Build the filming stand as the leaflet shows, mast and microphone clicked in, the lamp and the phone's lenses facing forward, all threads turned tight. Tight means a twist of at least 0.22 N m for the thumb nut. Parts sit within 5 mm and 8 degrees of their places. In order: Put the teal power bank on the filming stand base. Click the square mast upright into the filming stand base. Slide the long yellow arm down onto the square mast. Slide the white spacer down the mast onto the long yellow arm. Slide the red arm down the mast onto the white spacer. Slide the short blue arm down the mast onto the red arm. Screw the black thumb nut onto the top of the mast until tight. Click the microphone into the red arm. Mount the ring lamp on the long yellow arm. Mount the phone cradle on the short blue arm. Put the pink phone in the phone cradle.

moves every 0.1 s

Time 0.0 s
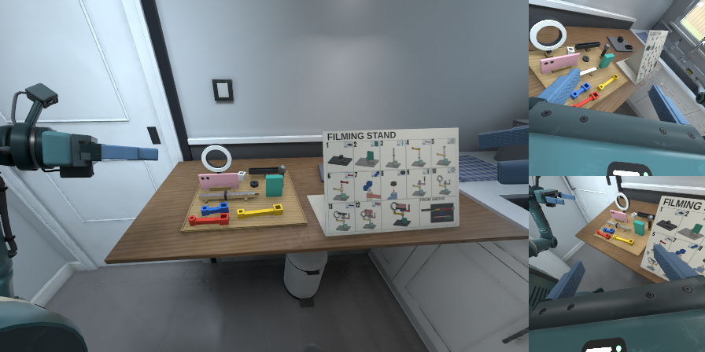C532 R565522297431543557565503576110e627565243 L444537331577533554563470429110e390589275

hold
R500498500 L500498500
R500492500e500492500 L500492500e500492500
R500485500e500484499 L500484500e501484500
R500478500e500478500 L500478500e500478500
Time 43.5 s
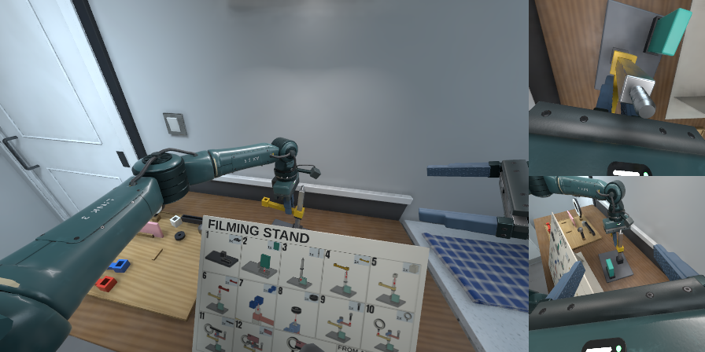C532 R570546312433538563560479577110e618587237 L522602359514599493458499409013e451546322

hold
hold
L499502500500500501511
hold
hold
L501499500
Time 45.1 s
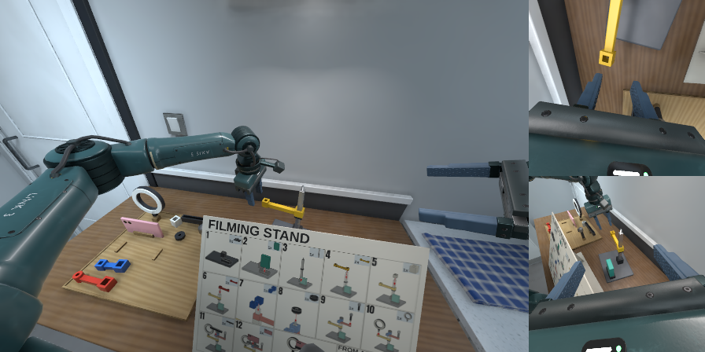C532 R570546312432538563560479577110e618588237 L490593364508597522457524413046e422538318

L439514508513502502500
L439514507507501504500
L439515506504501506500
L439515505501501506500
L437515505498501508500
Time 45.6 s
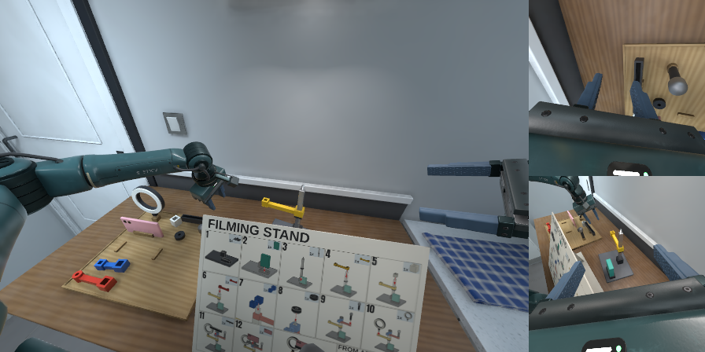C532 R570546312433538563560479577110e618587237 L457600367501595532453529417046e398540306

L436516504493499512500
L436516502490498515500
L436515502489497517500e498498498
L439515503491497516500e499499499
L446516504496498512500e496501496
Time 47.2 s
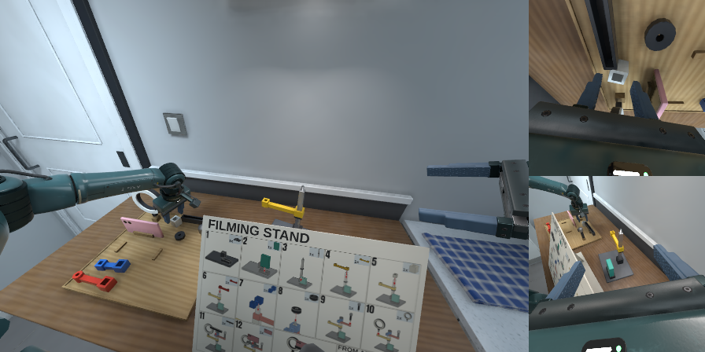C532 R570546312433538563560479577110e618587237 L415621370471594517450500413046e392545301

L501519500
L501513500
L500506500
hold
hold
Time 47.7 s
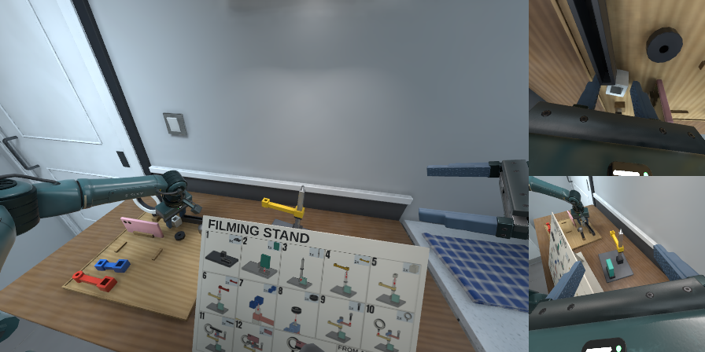C532 R570546312433538563560479577110e618587237 L416626370471594517449500414046e393547302

L500500500500500500460
L500500500500500500460
L500500500500500500460
hold
hold
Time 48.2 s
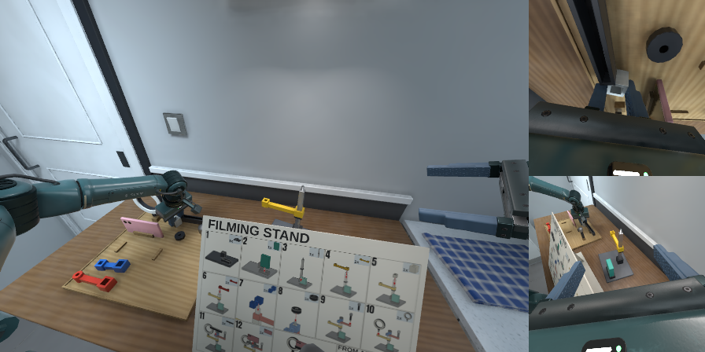C532 R570546312433538563560479577110e618587237 L416626370471594517449500414027e393547302

hold
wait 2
L500492500
L501483500
L504470500500501500500
L509461499500503500500
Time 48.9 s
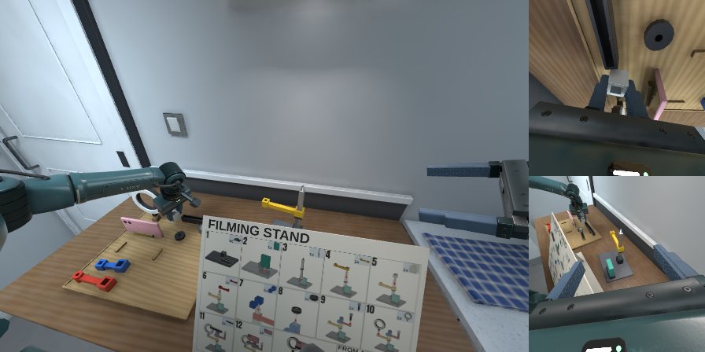C532 R570546312433538563560479577110e618587237 L417616370471594518448500414027e392545301

L523459498500509499500
L537462497501515498500
L551468497504520495500e502486501
L559474496505524491500
L562477495505526490500
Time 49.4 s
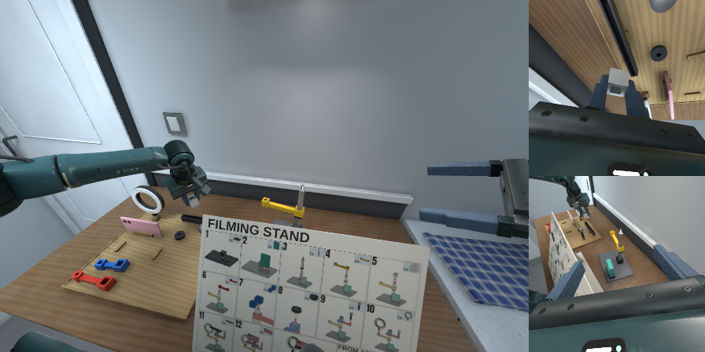C532 R570546312433538563560479577110e618587237 L441598368488594531423511437027e392538300

L562477494504526491500
L562477493503524494500
L562476493502523498500
L561477493501522501500
L560477492500521502500e533486521
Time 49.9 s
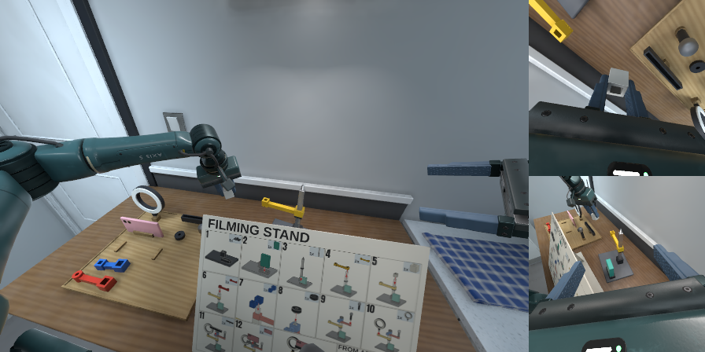C532 R570546312433538563560479577110e618587237 L474585364508593535404517477027e401534308

L559477492501521503500e537484520
L559476492502521504500
L558477492502520506500
L558476492502519508500
L558477493502519509500
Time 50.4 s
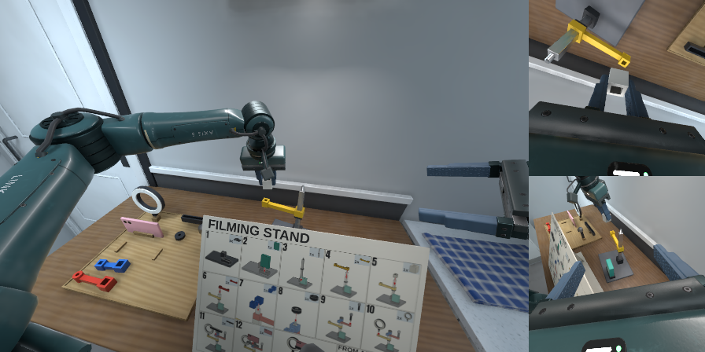C532 R570546312433538563560479577110e618587237 L506573359510594533401506515027e425526318

L557477493502518507500
L554480492502518505500
L547486493501517503500
L530499496501511501500
L513509499501505499500
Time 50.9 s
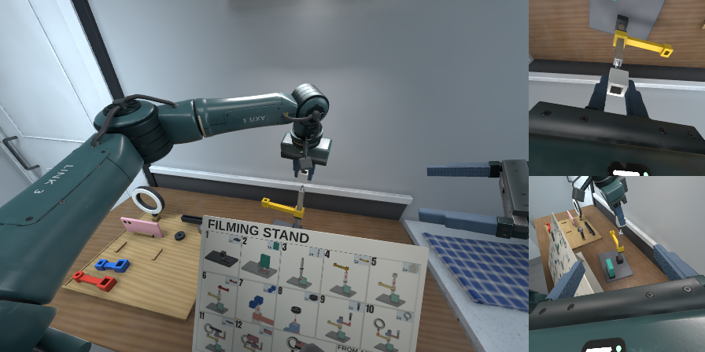C532 R570546312433538563560479577110e618587237 L529567356513594532409498541027e449522319

L502509501500501499500
hold
L500501500
hold
hold
hold
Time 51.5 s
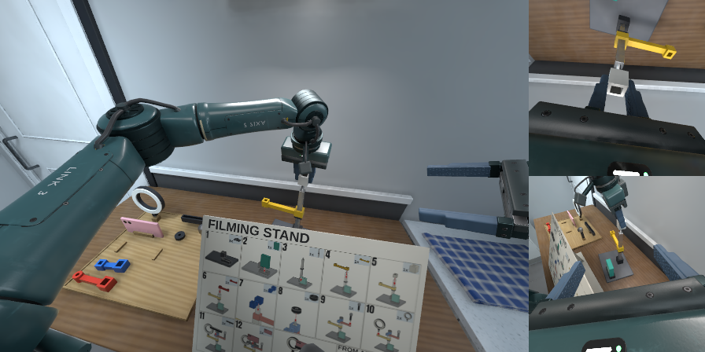C532 R570546312433538563560479577110e618587237 L529569356513594532409499541027e449523320

L499504499499500500500
L499508499498500500500
L500512500
L500513501
L500511500
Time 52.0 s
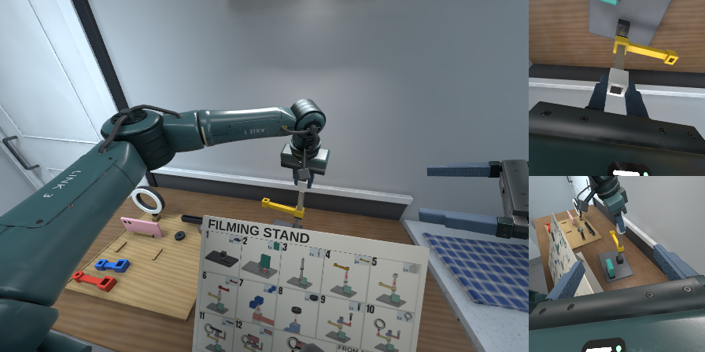C532 R570546312433538563560479577110e618587237 L529574356513594530409500541027e449526320

L499509500
L500508500
L500507500
hold
L500501500
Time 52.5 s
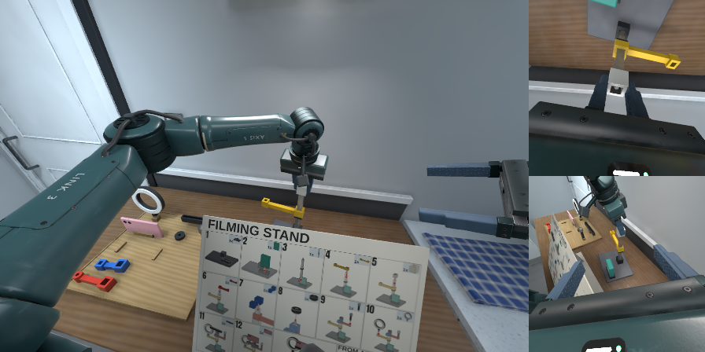C532 R570546312433538563560479577110e618587237 L529577356513594530409500541027e449527321

hold
hold
L500507500
L500514500
L500523500
L500527500
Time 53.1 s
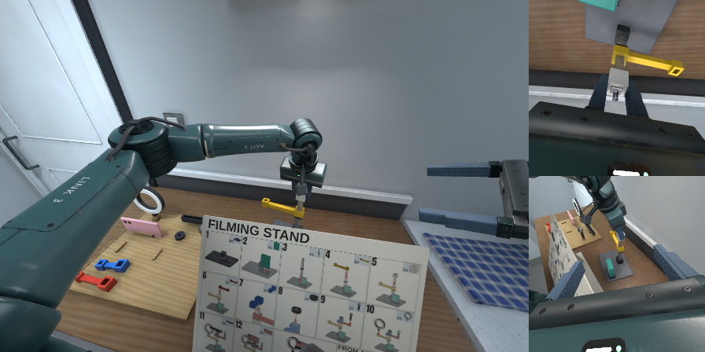C532 R570546312433538563560479577110e618587237 L529584356513594530409500541027e449530321

L499527500
L499524500
L500518500
L500512500
L500505500
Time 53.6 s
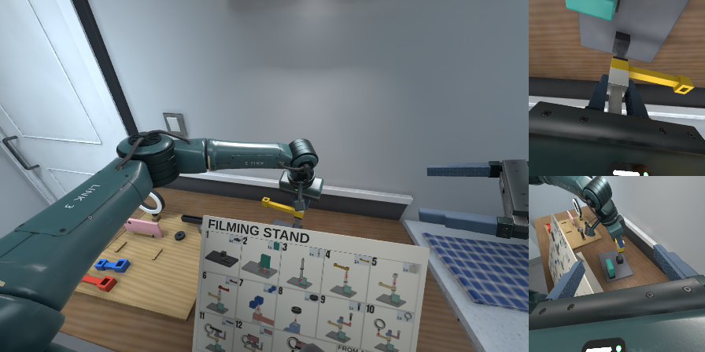C532 R570546312433538563560479577110e618587237 L529594356514594531409500541027e449536322

hold
hold
L499502500500500501511
hold
hold
hold
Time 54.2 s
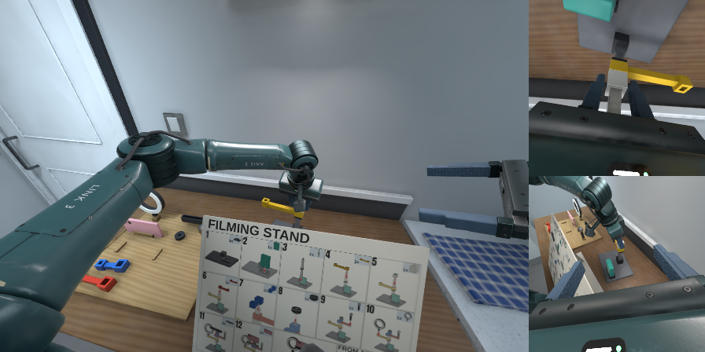C532 R570546312433538563560479577110e618587237 L529594356513594531409499541038e449536322

L501498499
L501492500
L500483500
L499471500e500482498
L498461500500499500500
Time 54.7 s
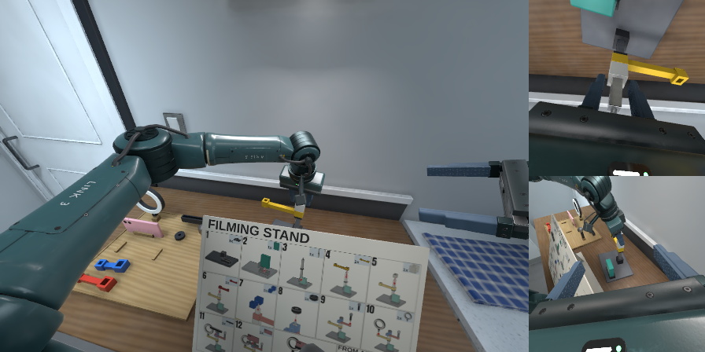C532 R570546312433538563560479577110e618587237 L529587356513594531409499541038e448532321

L492455498500497500500
L482457495499493499503
L465472491499487498500
L450490487499482496500
L442503484498480493500
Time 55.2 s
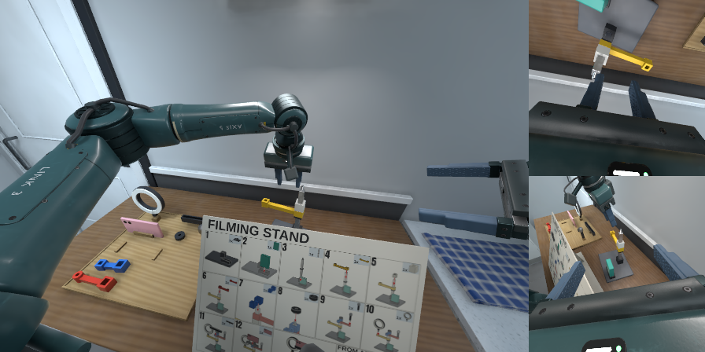C532 R570546312432538563560479577110e618588237 L514570352510594532403502524041e435523319

L441510483497480491500
L440514482495480491500
L439514482495479493500
L439514483496478495500e447510472
L439514483496478497500e453509469
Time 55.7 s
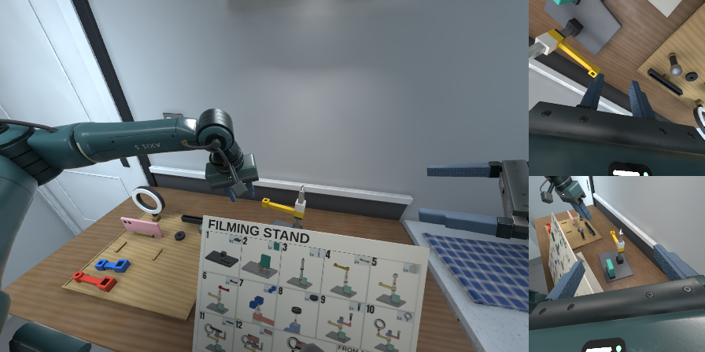C532 R570546312432538563560479577110e618588237 L482576343512594531403517485041e403529308

L439513484497477499500e455511466
L438513484497477499500e458514462
L438514483497477499500e459516457
L438514483498477499500e465514454
L438513484499478500500
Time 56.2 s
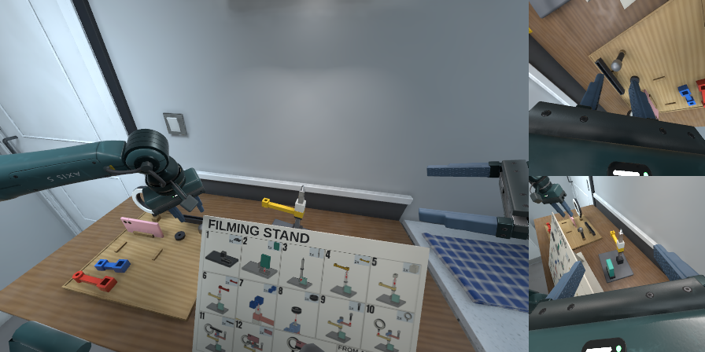C532 R570546312432538563560479577110e618588237 L449583334502595530418518445041e380536286

L438512484499478501500
L437512482498476504500
L437512480497475507500
L438512477495475510500
L438513474494474512500
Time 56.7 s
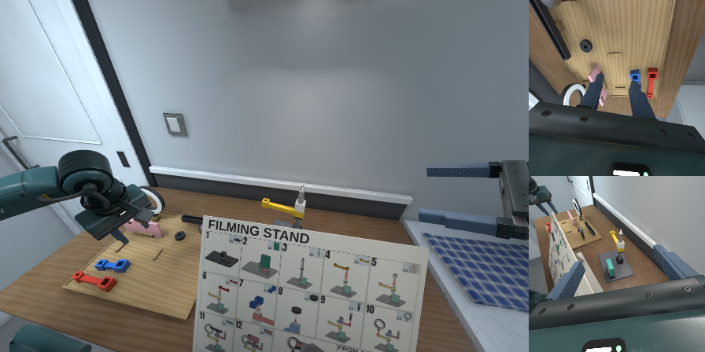C532 R570546312433538563560479577110e618588237 L415590324481596522449510414041e370544261

L445517475494477510500
L454523477496481506500e498508472
L467530483498486504500e498507477
L479535490499492502500
L489536495499496501500
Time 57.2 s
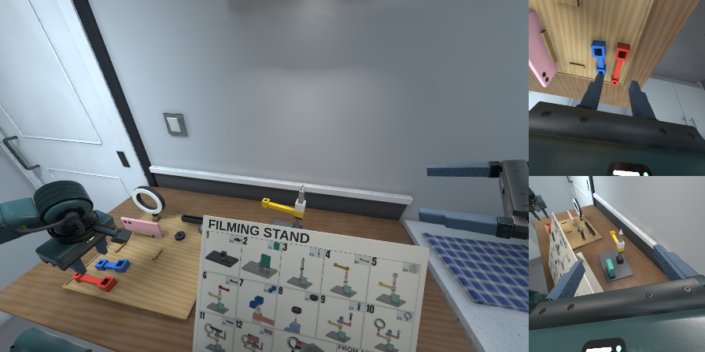C532 R570546312433538563560479577110e618587237 L393604313467594508478500402041e368547248

L495534498500498500500
L499527500
L500520500
L501510500
hold
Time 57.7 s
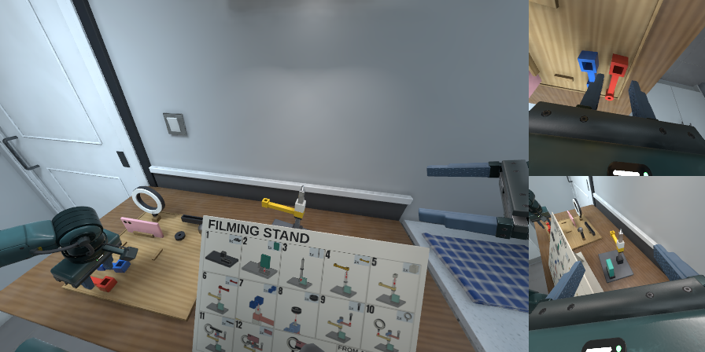C532 R570546312433538563560479577110e618587237 L392617313466594507480500402041e368546250

hold
L500500500
L500501500
L499505500
L499511501
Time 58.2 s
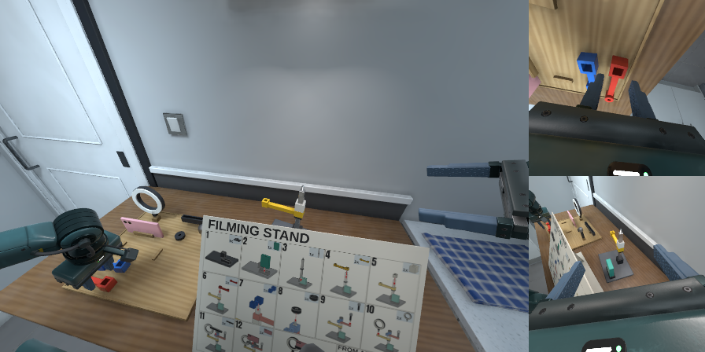C532 R570546312433538563560479577110e618587237 L392618313467594507480500402041e368545250

L499518501
L499523500
L499520500
L500514500
hold
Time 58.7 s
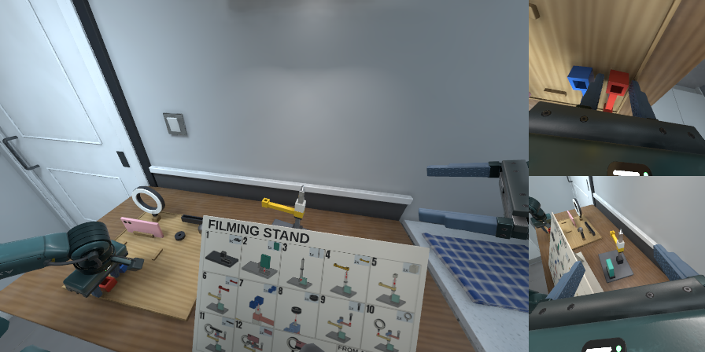C532 R570546312433538563560479577110e618588237 L392627313466594507480500402041e368545254

L500502500
L500502500500500499460
hold
L500502500
hold
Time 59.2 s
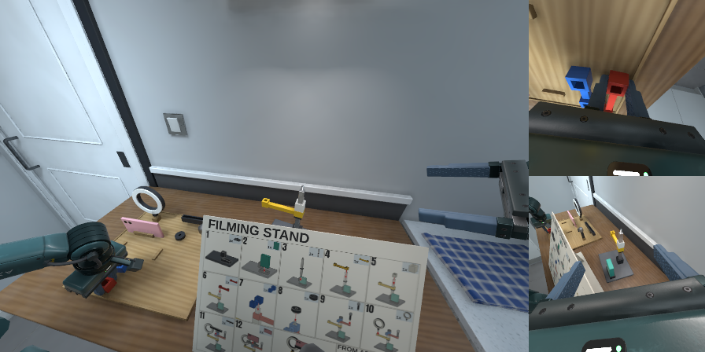C532 R570546312433538563560479577110e618588237 L392627313467594506480500402028e368545254

hold
hold
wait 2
L500494502
L500485503
L500472501e500504488
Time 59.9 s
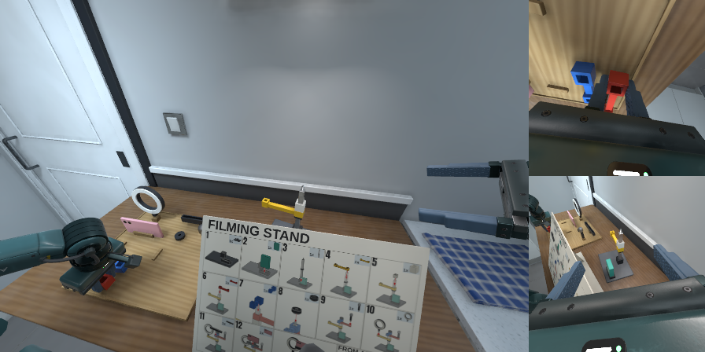C532 R570546312433538563560479577110e618587237 L392623313467594507480500402027e368545252

L500462500e499505485
L500457499e500505487
L501456500
L503455501500498500500
L508456503500495499500
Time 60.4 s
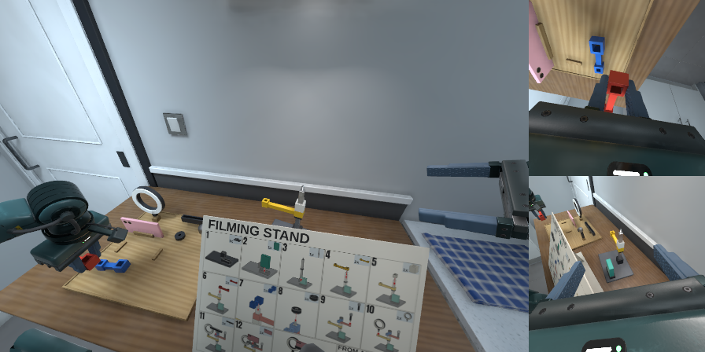C532 R570546312433538563560479577110e618587237 L393599313468594507482501402027e368547247

L519458506502489497500
L532463511505482494500
L546474516510476489500
L556484520515471484500
L561489523519469480500
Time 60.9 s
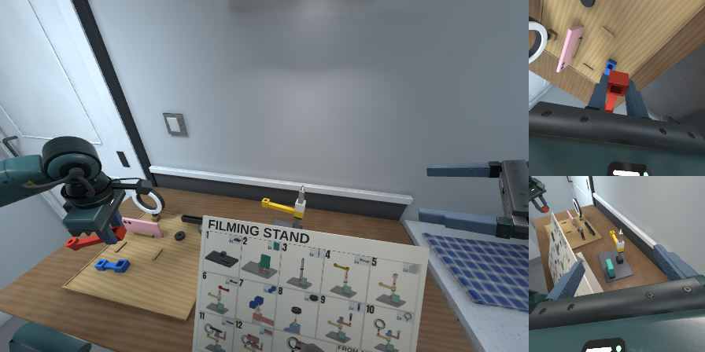C532 R570546312433538563560479577110e618587237 L415584321482597514524518405027e370543261

L562490523519468479500
L562490522514466481500
L561491521507465483500e520482547
L561491521502464484500
L559490520499464485500
